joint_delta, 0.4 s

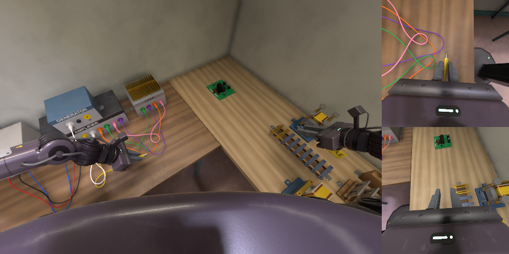R joints 18 122 -71 119 12 18 82, 387 -454 987, 65 31 -70, 43 -90 0, 24. L joints 72 83 -109 126 -33 -7 57, 357 205 876, 22 -45 -86, -90 -44 0, 12. Torso joints 781. Base. Camera 122 -5 1477, 53 -3 -85, -6 -100 0

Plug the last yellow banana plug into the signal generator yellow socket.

R500500501500499500500500 L509562530545495441642488 B500500500
